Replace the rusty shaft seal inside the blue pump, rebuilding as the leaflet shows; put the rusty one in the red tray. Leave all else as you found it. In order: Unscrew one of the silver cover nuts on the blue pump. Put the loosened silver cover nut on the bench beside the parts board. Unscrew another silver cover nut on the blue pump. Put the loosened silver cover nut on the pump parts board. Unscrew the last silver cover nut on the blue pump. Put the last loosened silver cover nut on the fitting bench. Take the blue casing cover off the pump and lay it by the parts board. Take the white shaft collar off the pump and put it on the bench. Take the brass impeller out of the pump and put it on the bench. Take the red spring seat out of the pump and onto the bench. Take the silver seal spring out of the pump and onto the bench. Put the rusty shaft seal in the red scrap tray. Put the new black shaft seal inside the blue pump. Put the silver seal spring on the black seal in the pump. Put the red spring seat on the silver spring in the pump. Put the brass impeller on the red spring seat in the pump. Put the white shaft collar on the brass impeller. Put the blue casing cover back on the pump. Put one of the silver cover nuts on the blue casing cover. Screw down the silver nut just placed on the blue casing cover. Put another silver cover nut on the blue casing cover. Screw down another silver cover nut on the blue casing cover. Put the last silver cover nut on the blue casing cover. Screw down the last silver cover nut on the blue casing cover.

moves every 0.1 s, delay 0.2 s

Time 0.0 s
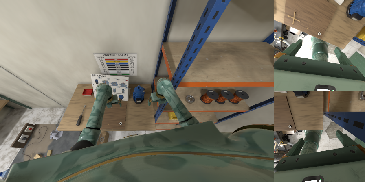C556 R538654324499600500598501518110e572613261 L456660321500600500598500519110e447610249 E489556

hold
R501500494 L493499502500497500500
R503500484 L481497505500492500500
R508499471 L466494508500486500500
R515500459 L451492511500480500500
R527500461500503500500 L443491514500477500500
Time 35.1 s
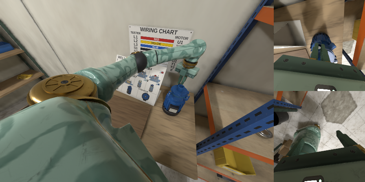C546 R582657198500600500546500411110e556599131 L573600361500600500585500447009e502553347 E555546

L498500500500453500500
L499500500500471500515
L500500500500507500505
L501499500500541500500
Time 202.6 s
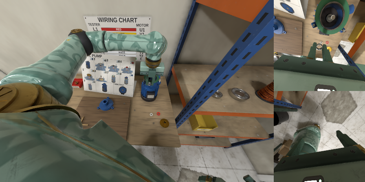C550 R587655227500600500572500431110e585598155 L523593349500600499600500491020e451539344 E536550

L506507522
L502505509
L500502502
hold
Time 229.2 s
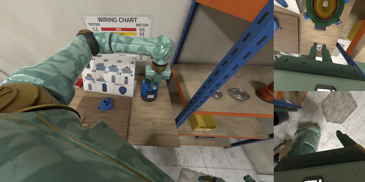C550 R587655227500600500572500431110e585598155 L527593343500600500600500491018e454539344 E536550

L498502554
L499504536
L500506516
L500504504
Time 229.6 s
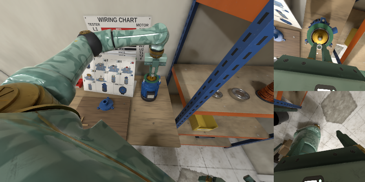C550 R587655227500600500572500431110e585597155 L526594360500600499600500492018e456542344 E536550

hold
hold
hold
hold
L500500500
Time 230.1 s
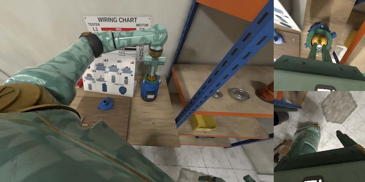C550 R587655227500600500572500431110e585597155 L526595362500600500600500492018e456542344 E536550

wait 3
L500501500
L500503500
L500505500
L499506500
L499506500
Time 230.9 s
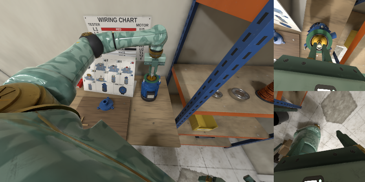C550 R587655227500600500572500431110e585597155 L526596362500600500600500492018e456543344 E536550

L500504500
hold
hold
hold
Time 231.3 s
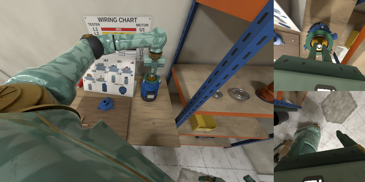C550 R587655227500600500572500431110e585597155 L526598362500600500600500492018e456544344 E536550

L500502499
L500504500
L500503500
hold
hold
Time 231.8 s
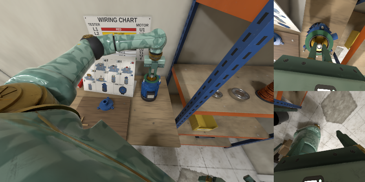C550 R587655227500600500572500431110e585598155 L526599362500600500600500492018e457545344 E536550

hold
L500500500
L500498500
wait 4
L500499500500500500514
L500499500500500500512
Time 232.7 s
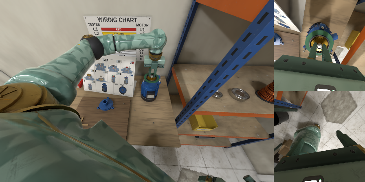C550 R587655227500600500572500431110e585597155 L526599362500600500600500492018e456545344 E536550

hold
hold
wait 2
L499493499
L497487499500500500503
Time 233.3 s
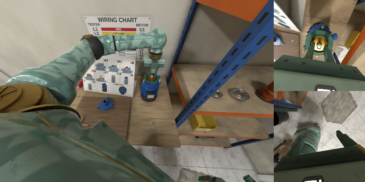C550 R587655227500600500572500431110e585597155 L526599362500600500600500492030e456544344 E536550

L484484495
L468486490500500500505
L452493486
L443502483500500500504
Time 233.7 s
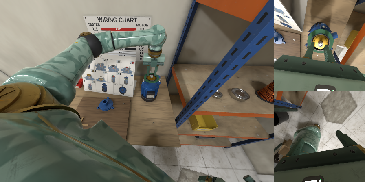C550 R587655227500600500572500431110e584597155 L522594360500600500600500492036e449541344 E536550

L441515481
L443524482499500501503
L445530483
L446533483499500500504
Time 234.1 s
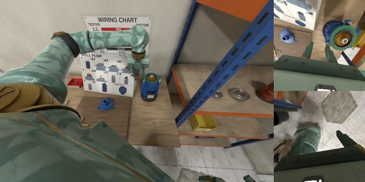C550 R587655227500600500572500431110e585598155 L498597354501600501600499492043e424543339 E536550

L446534483
L447534483500500500503
L448534484
L447534484499500501504
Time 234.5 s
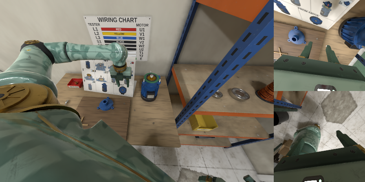C550 R587655227500600500572500431110e585597155 L473613346501600500600499491050e404545327 E536550

L448533484
L451533485500500500500
L467526490
L484517495
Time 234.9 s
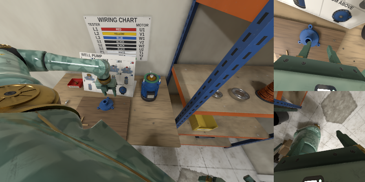C550 R587655227500600500572500431110e585597155 L451628340500600500600500491054e391541314 E536550

L495508498
hold
hold
hold
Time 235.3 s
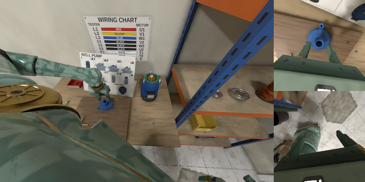C550 R587655227500600500572500431110e585597155 L446632338500600500600500491054e390540313 E536550

hold
hold
L500505500
L500511500
L500518500
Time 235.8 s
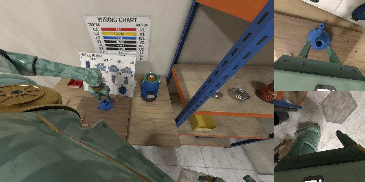C550 R587655227500600500572500431110e585598155 L446633339500600500600500491054e390540313 E536550

L500521500
L500516499
L500509499
hold
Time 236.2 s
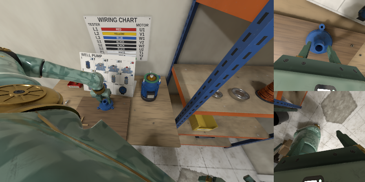C550 R587655227500600500572500431110e585598155 L446641338500600500600500491054e392543316 E536550

L500500500500500500460
L500500500500500500460
L500500500500500500463
hold
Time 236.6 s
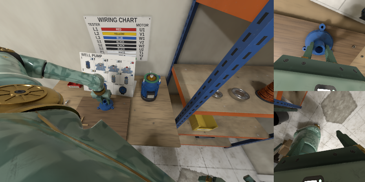C550 R587655227500600500572500431110e585598155 L446642339500600500600500491035e393544316 E536550

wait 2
L500491500
L501481500
L504468502
L509458505
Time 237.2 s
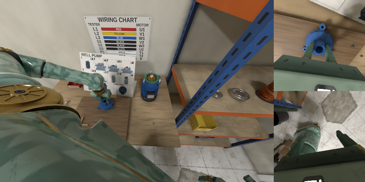C550 R587655227500600500572500431110e585597155 L446638338500600500600500491036e392542315 E536550

L520456511
L532459517
L539461521
L541462522
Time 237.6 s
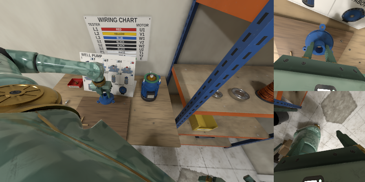C550 R588655227500600500572500431110e585597155 L456619344500600500600500491036e392541316 E536550

L541463522
L540463522e532501528
L540463522e534497527
L541462522
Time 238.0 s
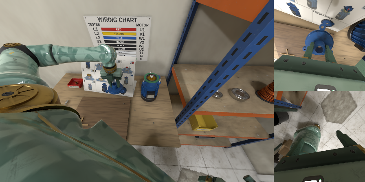C550 R587655227500600500572500431110e585598155 L471606352500600499600500491036e404544327 E536550

L541464521
L539466520
L532478516
L524490512
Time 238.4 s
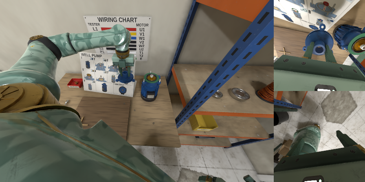C550 R587655227500600500572500431110e584597155 L490590362500600499600500491036e421541337 E536550

L512497506
L503499502
hold
hold
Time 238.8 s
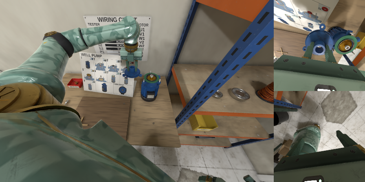C550 R587655227500600500572500431110e585597155 L495589364500600500600500491036e428541340 E536550

L500498499
hold
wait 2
L510495498
L522493497
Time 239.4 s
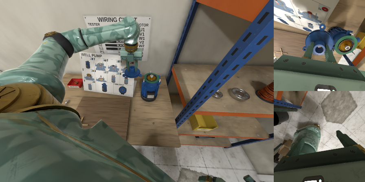C550 R587655227500600500572500431110e585597155 L495589364500600500600500491036e427541340 E536550

L539494496
L551496496
L558498495
L555499494501501500500
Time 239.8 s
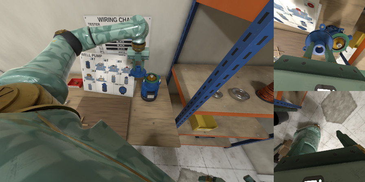C550 R587655227500600500572500431110e584597155 L513588363500600499600500491036e441540343 E536550

L536504495
L514510498
L501512499
L498510500
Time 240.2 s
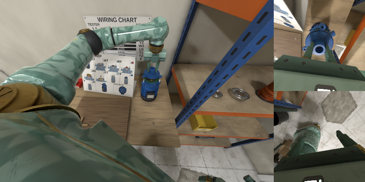C550 R587655227500600500572500431110e584597155 L526591361500600500600500491036e456541344 E536550

L500505500
L500502499
L500500499
hold
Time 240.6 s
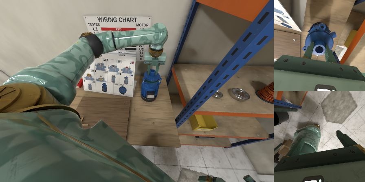C550 R587655227500600500572500431110e584597155 L526594361500600500600500491036e456543344 E536550

hold
hold
L499500499
L499503499
L499504499
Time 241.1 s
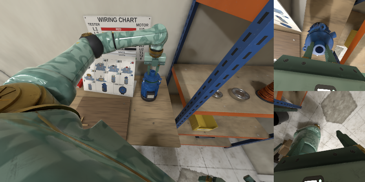C550 R587655227500600500572500431110e584597155 L526595361500600500600500491036e456543344 E536550

L500503500
L500501500
hold
hold
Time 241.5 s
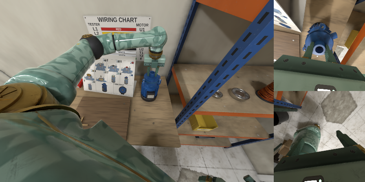C550 R587655227500600500572500431110e585597155 L526597362500600500600500491036e456544344 E536550

hold
L500499500500500500516
hold
hold
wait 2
